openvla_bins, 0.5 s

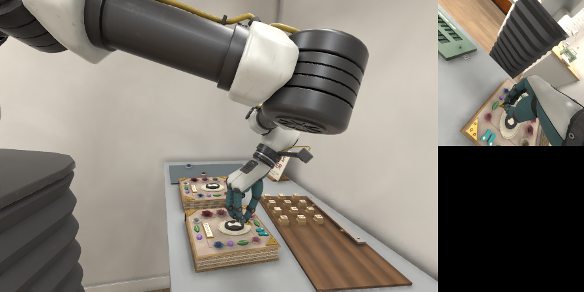R 60 171 560, -5 97 23, -90 6 -44, 3, tips 15 38 123, 23 54 125, 6 57 125, -10 43 57, -22 42 51. Base. Camera 398, 5 -97 -23

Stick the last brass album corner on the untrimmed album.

62 146 97 133 56 113 0 128 128 128 128 128 128 128 128 128 128 128 128 128 128 128 128 128 128
